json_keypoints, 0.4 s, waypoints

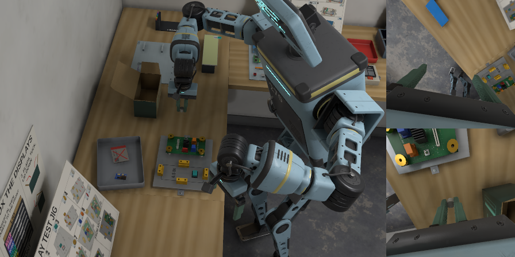R 399 -253 89, 0 0 -100, 90 -44 0, 16. L 513 361 305, 0 0 -100, 17 -98 0, 110. Base. Camera 958 1077 1430, -30 -64 -71, -93 38 5
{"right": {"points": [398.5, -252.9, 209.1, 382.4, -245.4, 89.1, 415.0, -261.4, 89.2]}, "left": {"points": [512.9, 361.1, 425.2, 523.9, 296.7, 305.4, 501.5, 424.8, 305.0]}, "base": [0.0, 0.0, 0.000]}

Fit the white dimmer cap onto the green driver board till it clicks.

{"right": {"points": [419.5, -162.4, 206.4, 410.5, -157.9, 86.4, 428.4, -166.9, 86.4]}, "left": {"points": [512.8, 360.9, 425.8, 523.3, 296.9, 305.7, 501.4, 425.0, 305.9]}, "base": [0.1, 0.0, 0.000]}
